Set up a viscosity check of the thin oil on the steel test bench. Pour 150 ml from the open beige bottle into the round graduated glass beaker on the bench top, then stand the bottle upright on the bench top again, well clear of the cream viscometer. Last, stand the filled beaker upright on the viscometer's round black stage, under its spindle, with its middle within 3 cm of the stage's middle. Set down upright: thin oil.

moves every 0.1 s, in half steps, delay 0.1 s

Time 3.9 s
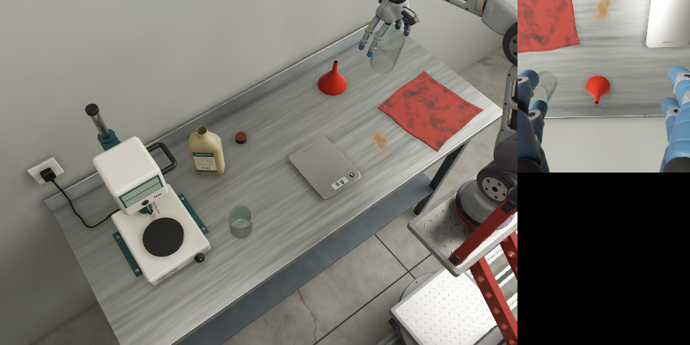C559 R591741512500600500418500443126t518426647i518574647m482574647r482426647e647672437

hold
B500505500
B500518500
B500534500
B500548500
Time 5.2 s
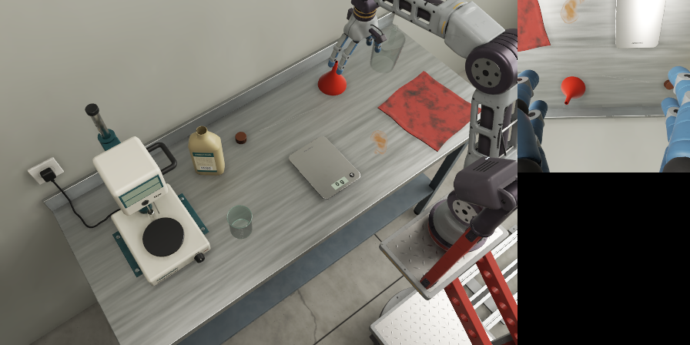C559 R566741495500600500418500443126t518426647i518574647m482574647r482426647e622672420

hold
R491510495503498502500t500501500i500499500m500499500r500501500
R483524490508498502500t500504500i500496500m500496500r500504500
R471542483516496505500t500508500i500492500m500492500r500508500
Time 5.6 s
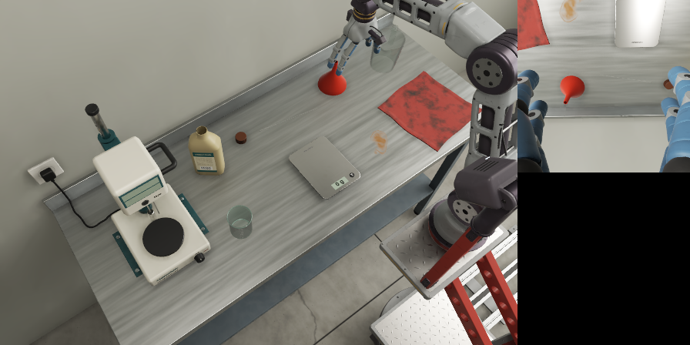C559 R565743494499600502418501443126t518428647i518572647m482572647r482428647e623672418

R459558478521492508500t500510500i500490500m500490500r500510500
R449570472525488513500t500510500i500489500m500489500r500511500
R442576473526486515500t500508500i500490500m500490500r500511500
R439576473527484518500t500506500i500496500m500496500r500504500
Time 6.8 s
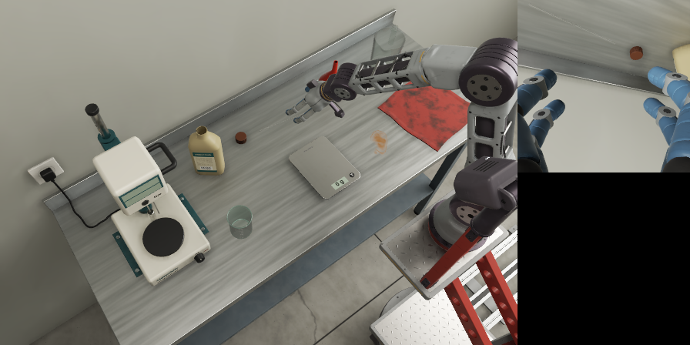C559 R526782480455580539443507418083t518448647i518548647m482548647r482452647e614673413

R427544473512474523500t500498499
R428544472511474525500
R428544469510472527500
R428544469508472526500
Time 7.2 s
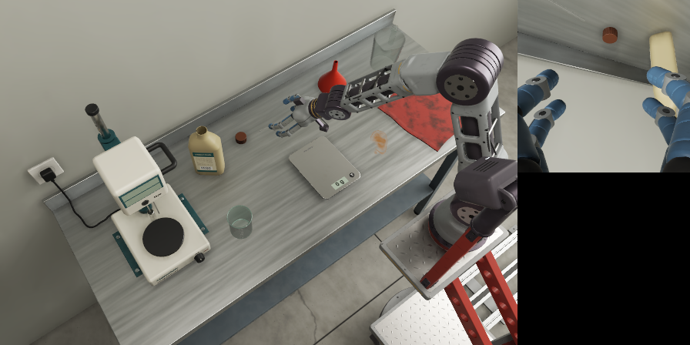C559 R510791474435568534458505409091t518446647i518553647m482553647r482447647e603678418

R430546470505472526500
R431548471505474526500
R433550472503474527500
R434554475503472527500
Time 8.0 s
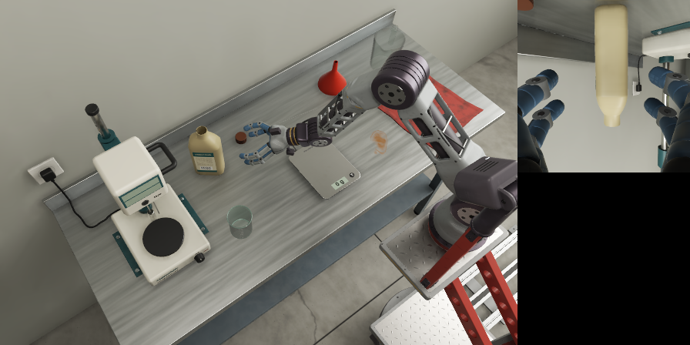C559 R482811463408538507492500400091t518446646i518554647m482554647r482446647e576703435

R468526500501494510500
R481512500
hold
hold
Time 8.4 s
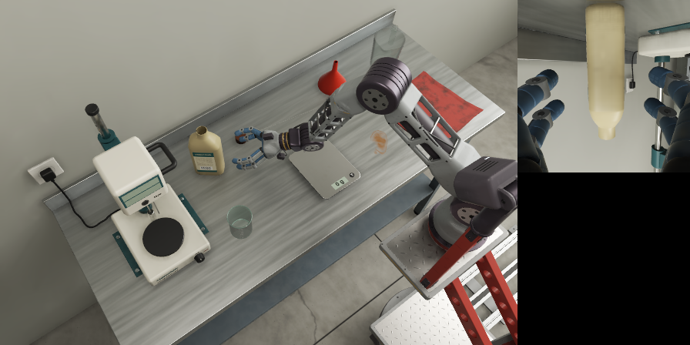C559 R477815463406534505495500400091t518446646i518554647m482554647r482446647e572709437

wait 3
R486502501
R467504501500498500500
R444506500
R428506499
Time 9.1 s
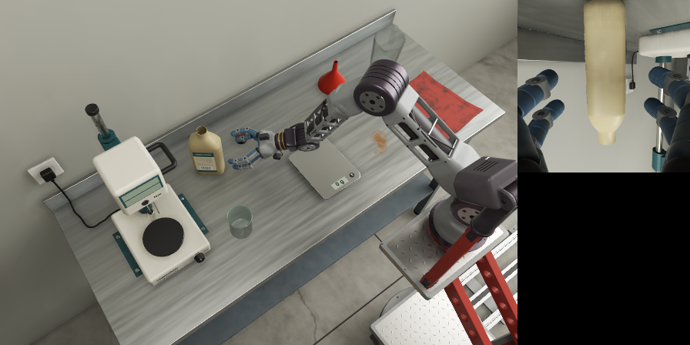C559 R473815463406534504496500400091t518446646i518554647m482554647r482446647e570710437

R418510500
R419510503t500506500i500499500m500499500r500501500
R431508503t500509500i500496500m500496500r500504500
R445506502t500507500
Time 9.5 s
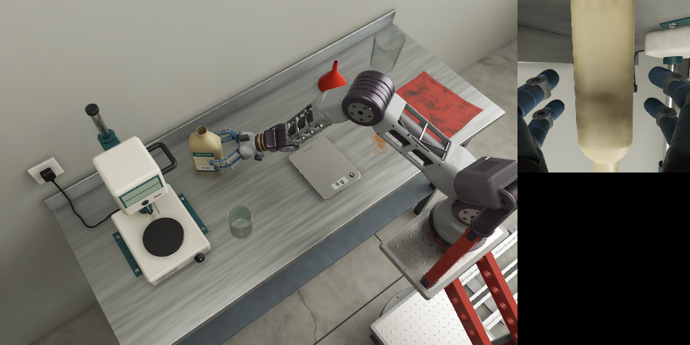C559 R454818464406534504496500400086t518451647i518553647m482553647r482447647e562720435

R460504502500500500500t500502500i500495500m500495500r500505500
R473504503i500495500m500495500r500505500
R486502501i500495500m500495500r500505500
Rt500501500i500495500m500495500r500505500
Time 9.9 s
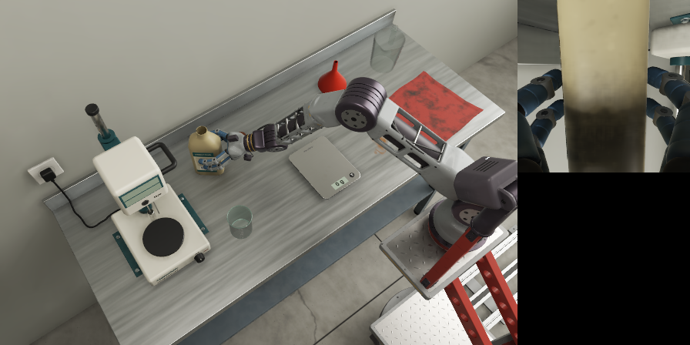C559 R448818464406534504496500400078t518453647i518547647m482547647r482453647e560723434

Rt500502500i500495500m500495500r500505500
Rt500503500i500495500m500495500r500505500
Rt500503500i500495500m500495500r500505500
Rt500504500i500495500m500495500r500505500
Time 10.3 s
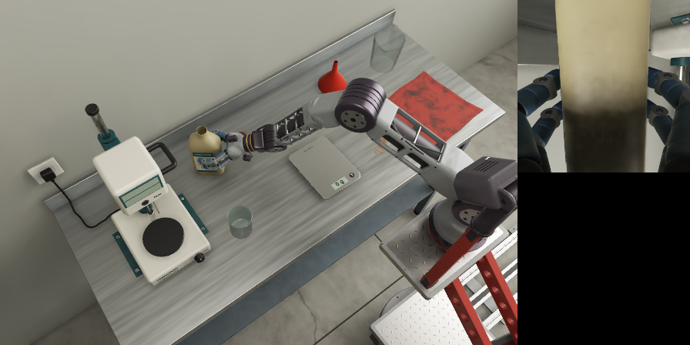C559 R448818464406534504496500400070t518456647i518542647m482542647r482458647e560723434

Rt500505500i500495500m500495500r500505500
Rt500505500i500495500m500495500r500505500
Rt500505500i500499500m500495500r500505500
Rt500505500i500501500m500501500r500500499
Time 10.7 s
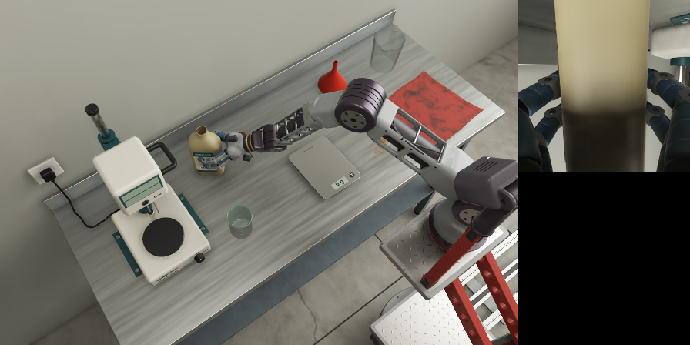C559 R448818464406534504496500400061t518463647i518540647m482539647r482462647e560723434

Rt500505500m500501500
Ri500491499m500491499r500508499
Rt500514497i500474494m500474494r500524495
Rt500524493i500461488m500460487r500537489
Rt500527492i500460486m500459486r500539487
Ri500461487
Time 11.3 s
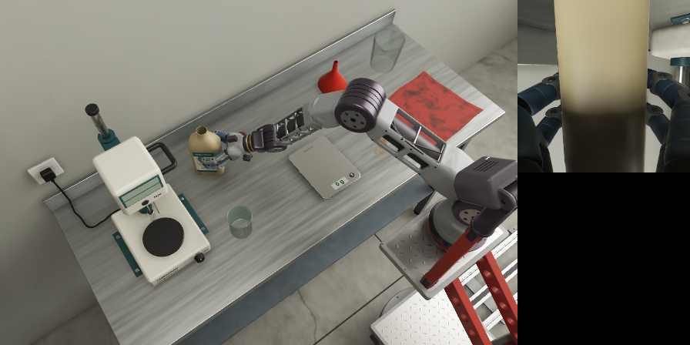C559 R448818464406534504496500400056t518464646i518537646m482536646r482464646e560723434

hold
hold
R502498501
R503498502
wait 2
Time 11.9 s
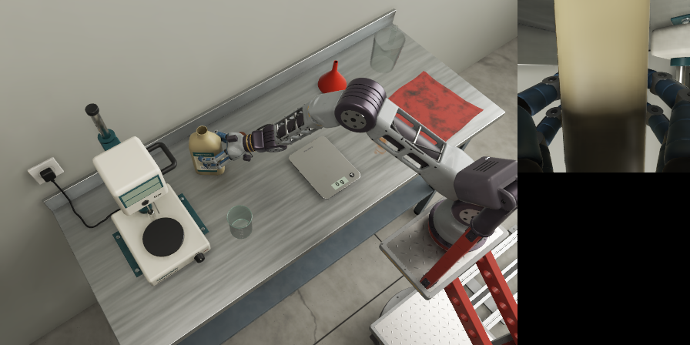C559 R448818464406534504496500400056t518464646i518537646m482536646r482464646e560723434

hold
R500490500
R500478500
R500462500
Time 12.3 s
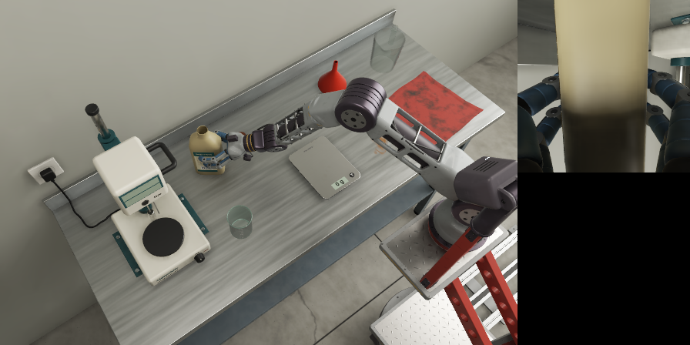C559 R448818464406534504496500400056t519464646i518537646m482536646r482464646e560722434

R500454500
R500456500
R501468498
R500482500
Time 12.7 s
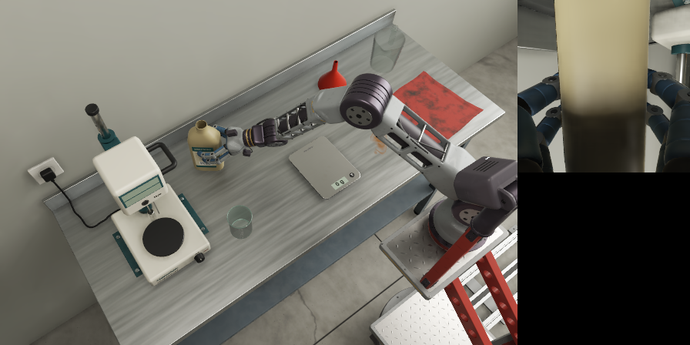C559 R448810464406534504496500400056t519464646i518537646m482536646r482464646e563717433

R500492500
hold
hold
R500494488497500501500
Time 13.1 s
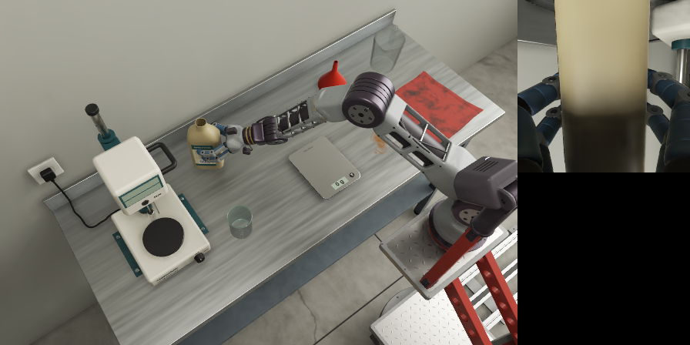C559 R448808464406534504496500400056t519464646i518537646m482536646r482464646e563716432

R500490472496502500500
R499482451491504499500
R499476434486506501500
R498472420480508502500
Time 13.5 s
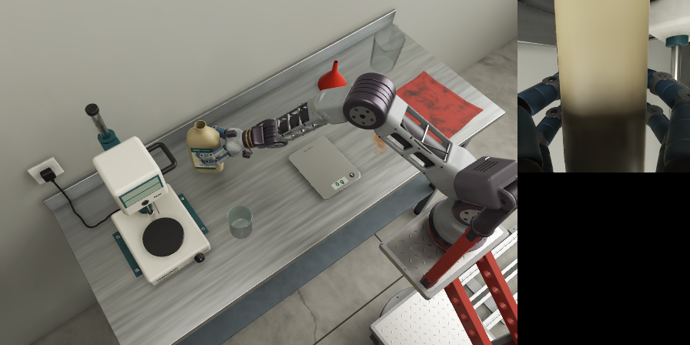C559 R448806457406534504494495400056t519464646i518537646m482536646r482464646e563712427

R498472408477510503500
R500472402476510502500
R501472401473510503500
R502474402470512503500
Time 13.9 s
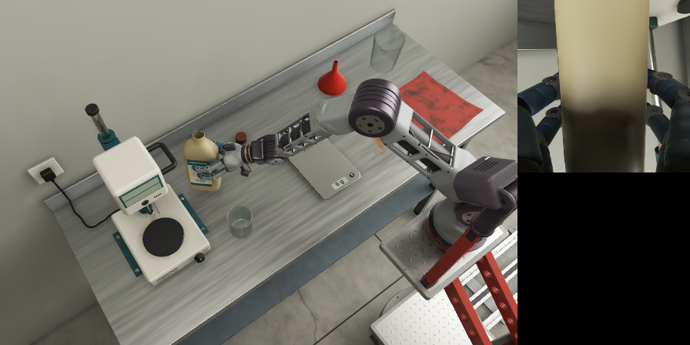C559 R448801438406533505487479403056t519464646i518537646m482536646r482464646e564706415

R502478402469512505500
R502480402468512507500
R505484401468514507500
R506486399470514508500
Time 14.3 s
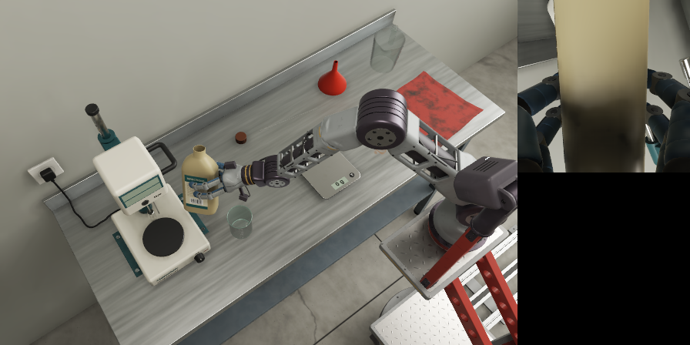C559 R448796417405531507480457412056t519464646i518537646m482536646r482464646e565702402

R508490400469512509500
R511498402469512509500
R516506402469512509500
R520516403471512510500
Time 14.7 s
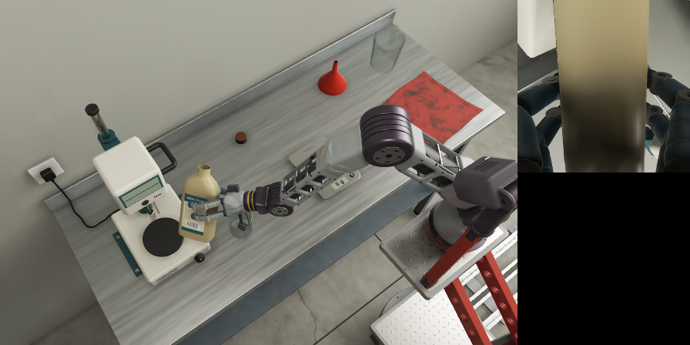C559 R450795399404527510475440424056t518464646i518536646m482536646r482464646e565701392

R524528408473512510500
R531542416476510509500
R536558431478508510500
R540574452482506508500
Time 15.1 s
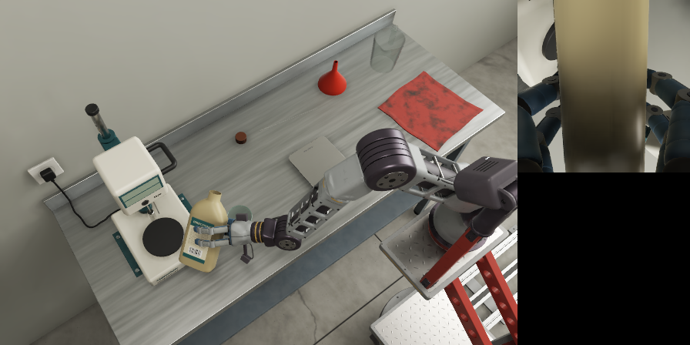C559 R456802378403522513474424441056t518464646i518536646m482536646r482464646e561707376

R541576471484506507500
R530562488481504509500
R515540498475500511500
R505520503471500513500
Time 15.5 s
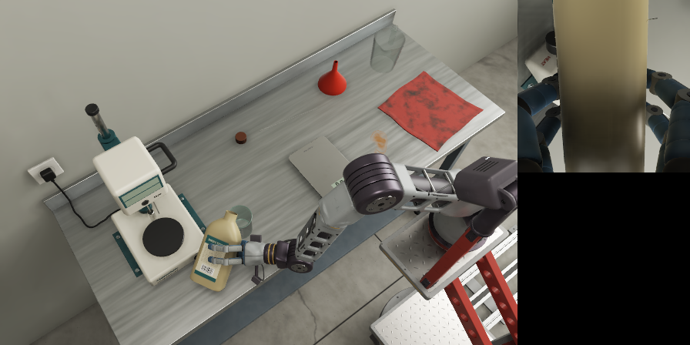C559 R463816373403518514477415453056t518464646i518536646m482536646r482464646e555717371

R502508504471500513500
R502498501474500513500
R500490500479500511500
R498486499481500509500
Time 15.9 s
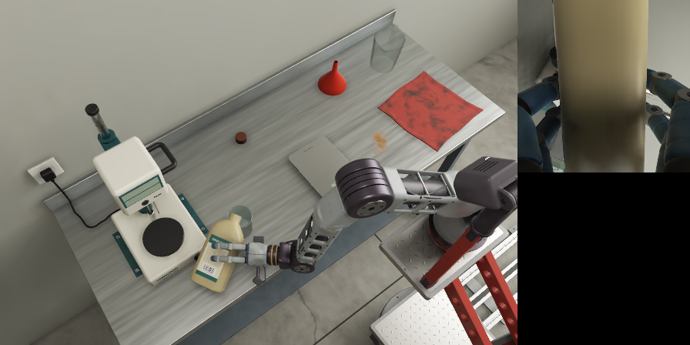C559 R463817373401512511485406470056t518464646i518536646m482536646r482464646e553720372

R498484499482500508500
R501482498484500507500
R501488498490500506500
R500494500494500503500
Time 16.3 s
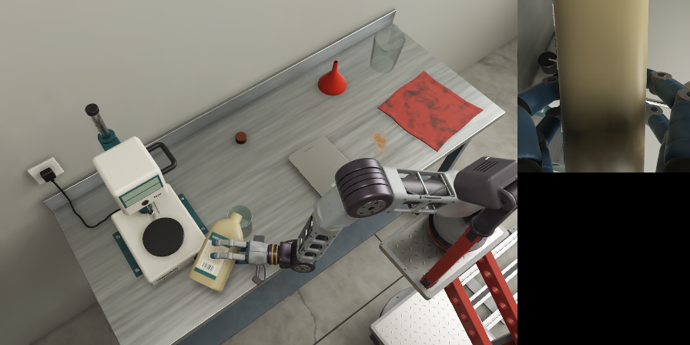C559 R463814373401508510490402481056t518464646i518536646m482536646r482464646e553719372

hold
hold
hold
hold
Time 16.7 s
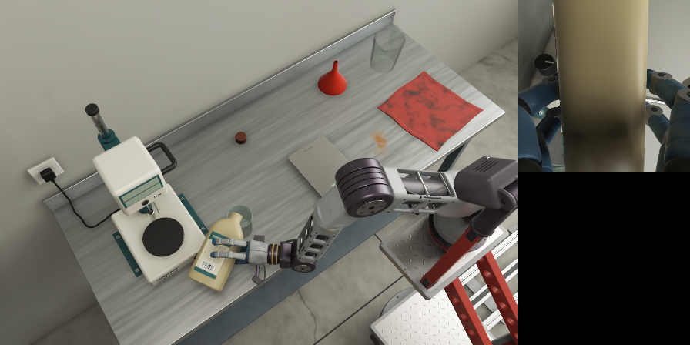C559 R463814373401507510491402482056t518464646i518536646m482536646r482464646e553720372

hold
hold
hold
hold
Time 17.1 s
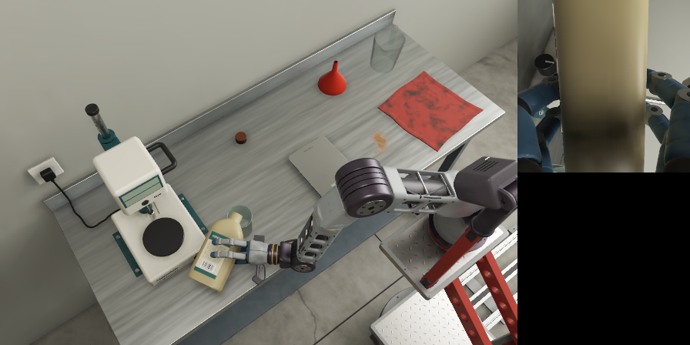C559 R463814373401507510491402482056t518464646i518536646m482536646r482464646e553720372

R499496502495500501500
R499494502492500502500
R498492503487500502500
R496490502483500501500
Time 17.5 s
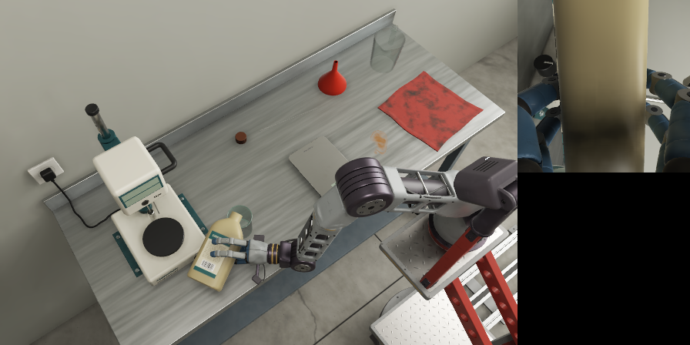C559 R463814373401507510492401486056t518464646i518536646m482536646r482464646e553719373

R498488503483502501500t500529491i500460486m500460486r500541486
R498488503485502502500
R499488502487500502500
R499488502488500500500
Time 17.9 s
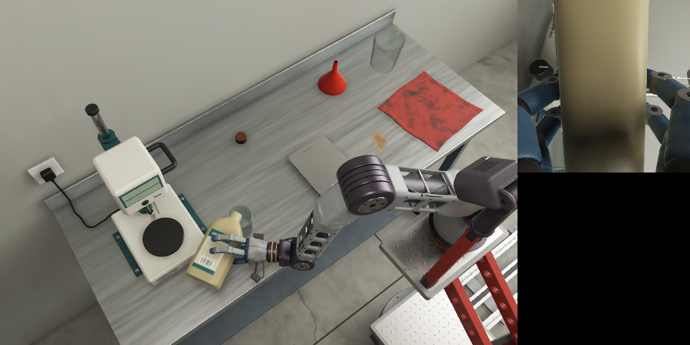C559 R462812374401507510493400497056t518464646i518536646m482536646r482464646e554718373

R500488500490500501500
R499492502492500502500
R499492502495500501500
R500492500495502501500
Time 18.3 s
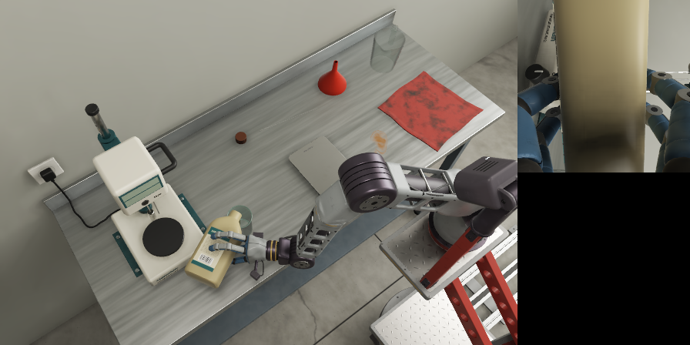C559 R462810374401507510494400503056t518464646i518536646m482536646r482464646e555716374

R500494500496502500500
R500496500
hold
hold
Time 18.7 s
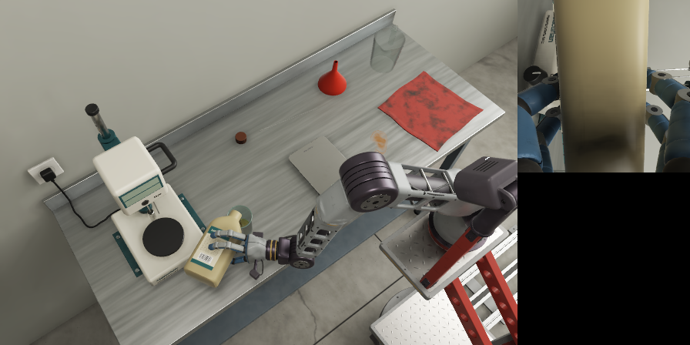C559 R462809374401507510494400506056t518464646i518536646m482536646r482464646e555716374

hold
hold
hold
hold
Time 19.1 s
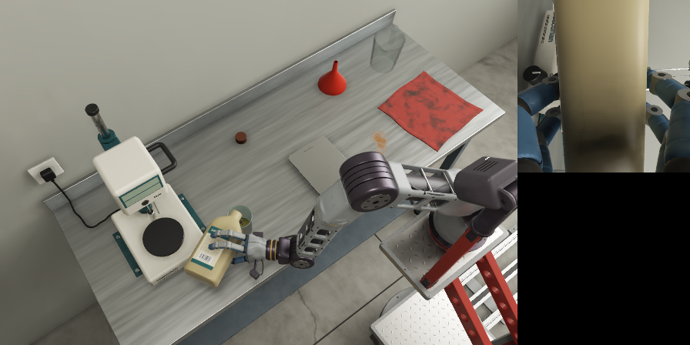C559 R462809374401507510494400506056t518464646i518536646m482536646r482464646e555716374

hold
hold
hold
hold
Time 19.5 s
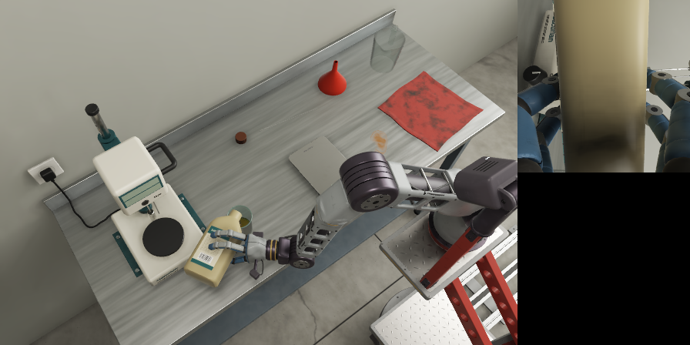C559 R462809374401507510494400506056t518464646i518536646m482536646r482464646e555716374

hold
hold
hold
hold
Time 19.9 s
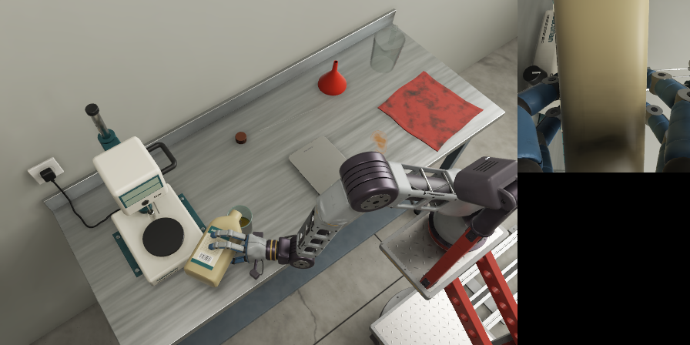C559 R462809374401507510494400506056t518464646i518536646m482536646r482464646e555716374

hold
hold
hold
hold
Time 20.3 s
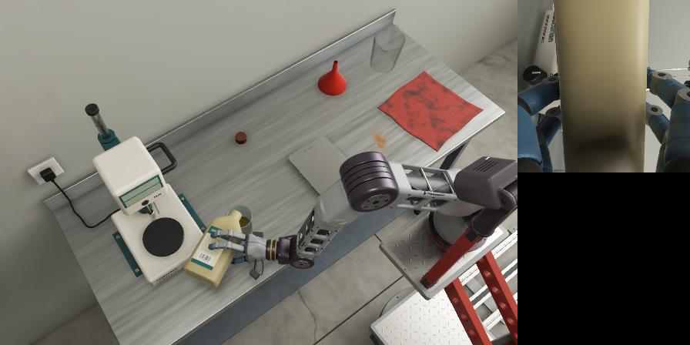C559 R462809374401507510494400506056t518464646i518536646m482536646r482464646e555716374

hold
hold
hold
hold
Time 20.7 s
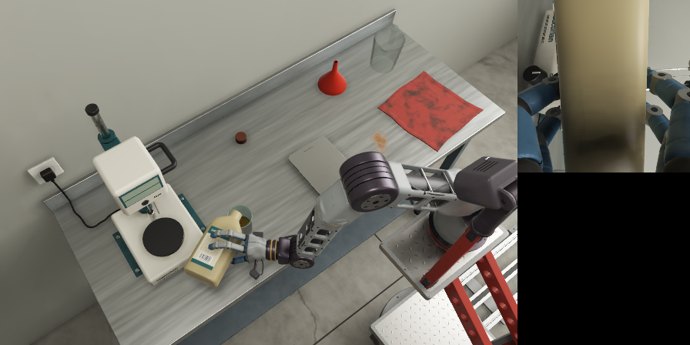C559 R462809374401507510494400506056t518464646i518536646m482536646r482464646e555716374

hold
hold
hold
hold
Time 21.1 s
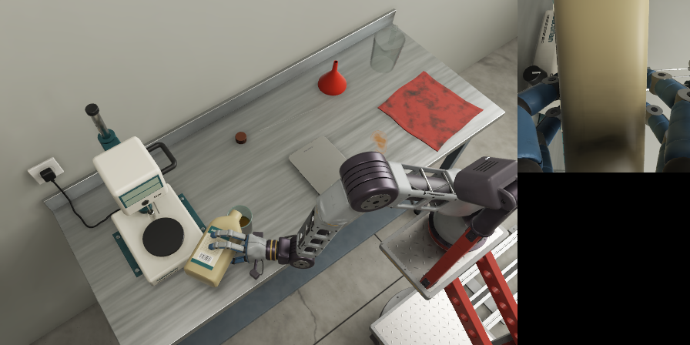C559 R462809374401507510494400506056t518464646i518536646m482536646r482464646e555716374

hold
hold
hold
hold
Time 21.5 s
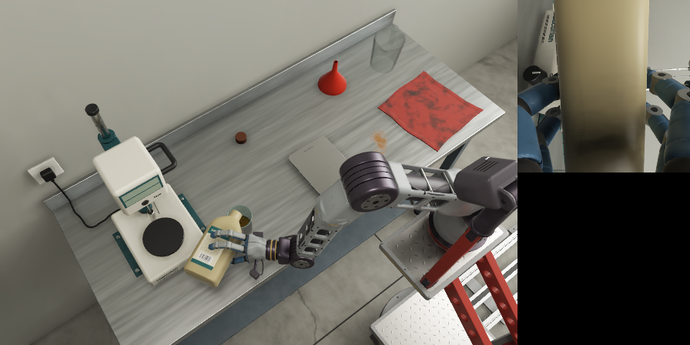C559 R462809374401507510494400506056t518464646i518536646m482536646r482464646e555716374

hold
hold
hold
hold
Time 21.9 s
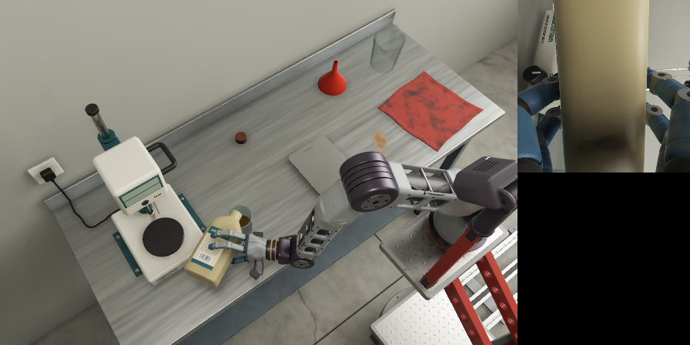C559 R462809374401507510494400506056t518464646i518536646m482536646r482464646e555716374

hold
hold
hold
hold
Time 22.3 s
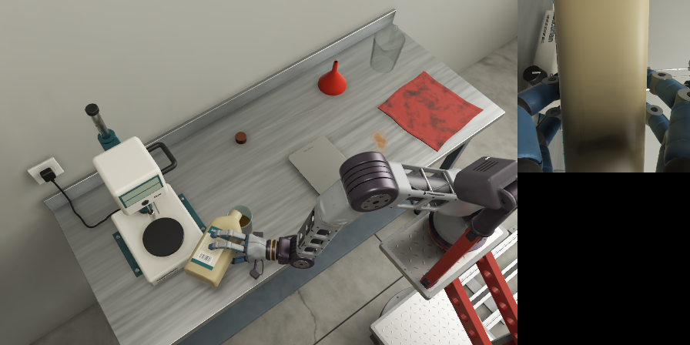C559 R462809374401507510494400506056t518464646i518536646m482536646r482464646e555716374

hold
hold
hold
hold
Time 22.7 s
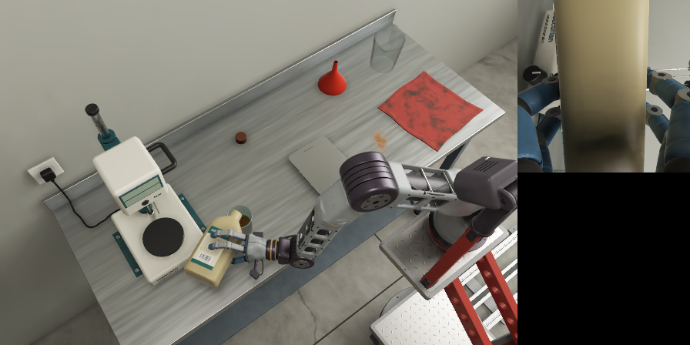C559 R462809374401507510494400506056t518464646i518536646m482536646r482464646e555716374

hold
hold
hold
hold
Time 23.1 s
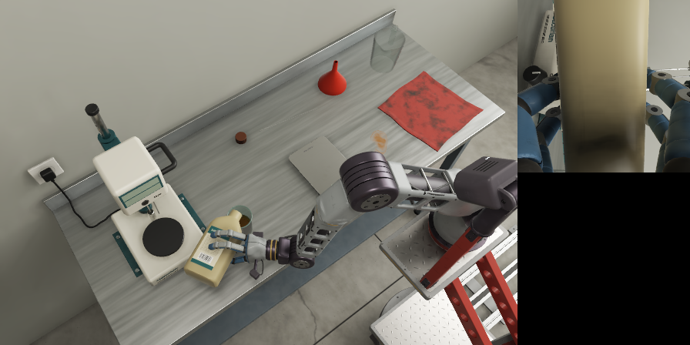C559 R462809374401507510494400506056t518464646i518536646m482536646r482464646e555716374

hold
hold
hold
hold
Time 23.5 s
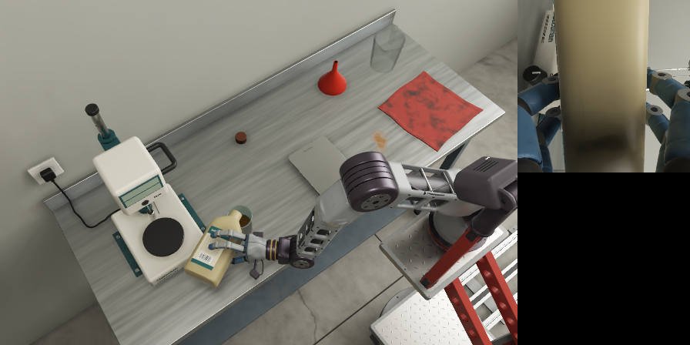C559 R462809374401507510494400506056t518464646i518536646m482536646r482464646e555716374

R501504498504498500500
R501510498512498500500
R501516498517498499500
R502516497520500498500
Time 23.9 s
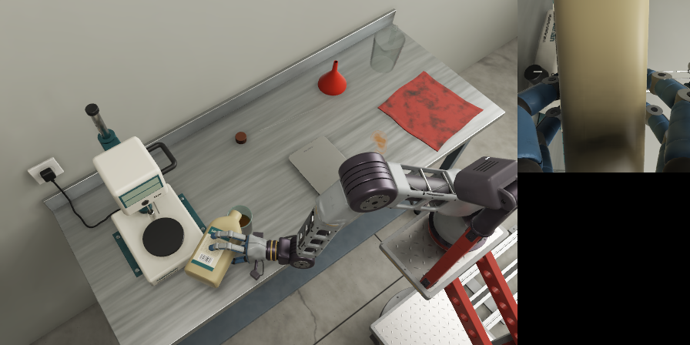C559 R462811374401506510493400500056t518464646i518536646m482536646r482464646e554717374

R502514497523500497500
R501508498523498497500
R500504500515498498500
R502502501507500500500
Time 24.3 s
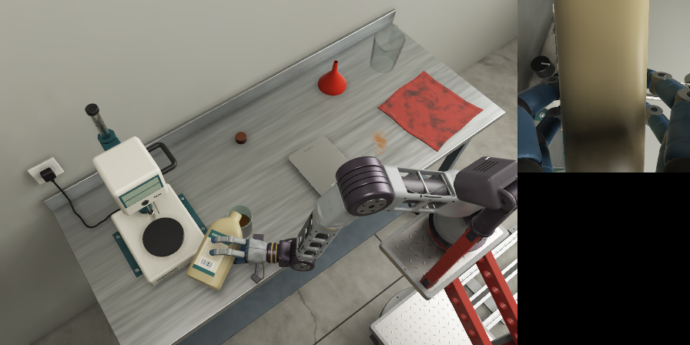C559 R462813374401507510491402484056t518464646i518536646m482536646r482464646e553719373

R501500498504500500500
R500500500
hold
R500500500497500501500
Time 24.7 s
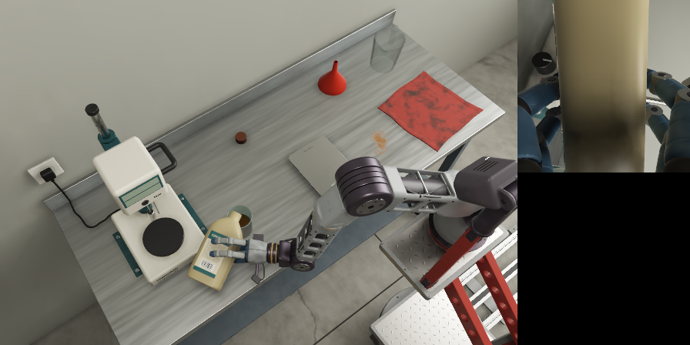C559 R463814373401507510491402481056t518464646i518536646m482536646r482464646e553719373

hold
R500498500
hold
hold
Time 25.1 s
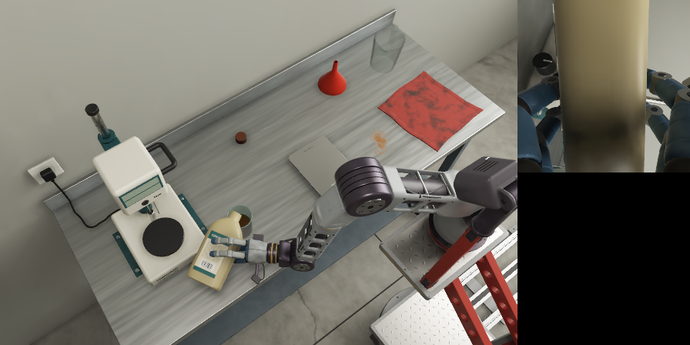C559 R462814373401507510491402482056t518464646i518536646m482536646r482464646e553719373

hold
hold
hold
hold
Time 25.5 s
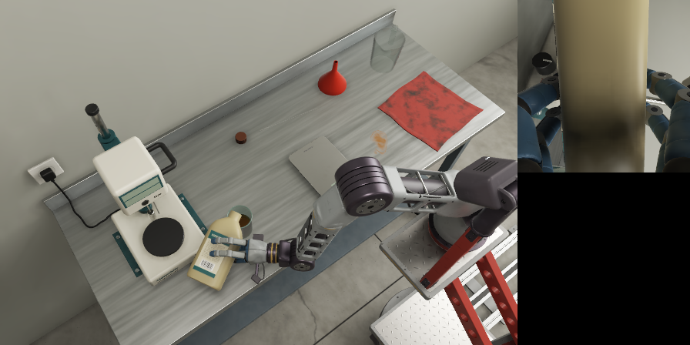C559 R462814373401507510491402482056t518464646i518536646m482536646r482464646e553719373

hold
hold
R502504501504500498500
R502508501510500494500
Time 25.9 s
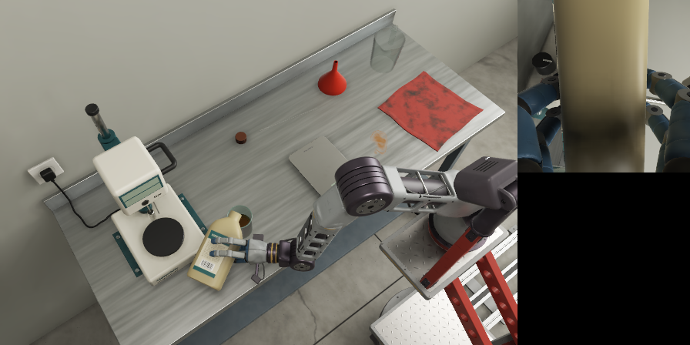C559 R462814373401507510491402481056t518464646i518536646m482536646r482464646e553719373

R502516501517500491500
R501516503523500488500
R501500503529502487500
R501470503529502487500
